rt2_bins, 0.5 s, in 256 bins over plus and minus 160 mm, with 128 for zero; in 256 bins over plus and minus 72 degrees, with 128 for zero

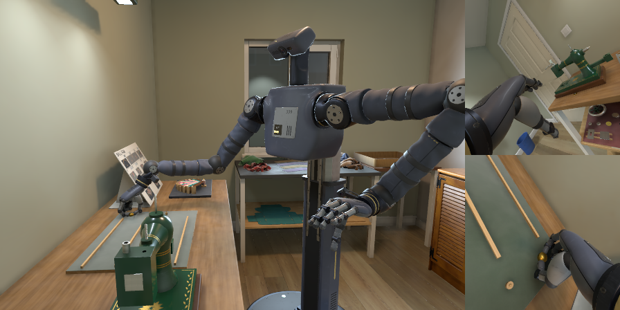R 598 -427 6, 0 0 -100, 100 -1 0, 7, tips 18 30 107, 18 62 108, 7 43 68, -10 40 60, -21 39 54. L 337 379 152, 72 0 -70, -70 0 -72, 96, tips 15 12 123, 21 -106 124, 4 -106 125, -13 -107 122, -28 -104 102. Base. Camera 900 829 459, -54 -83 -16, -83 55 -1

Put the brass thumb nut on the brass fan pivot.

0 128 128 132 128 128 128 255 128 128 128 128 128 128 128 128 126 128 129 126 128 129 127 128 128 128 128 128 128 0 128 128 128 128 128 128 128 128 128 128 128 128 128 128 128 128 128 128
